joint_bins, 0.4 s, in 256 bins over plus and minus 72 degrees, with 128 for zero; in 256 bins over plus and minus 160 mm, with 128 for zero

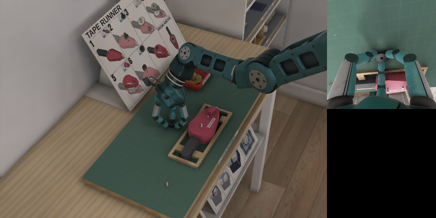R joints 0 37 43 40 -68 101, 592 63 40, 0 0 -100, -38 -93 0, 24, tips 0 -20 152, 18 10 152, -18 10 152. Torso joints 766. Camera -172 821 1098, 53 -50 -68, -71 -70 -3

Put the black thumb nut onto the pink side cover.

128 127 133 127 125 131 13 128 131 126 124 126 126 132 126 126 128
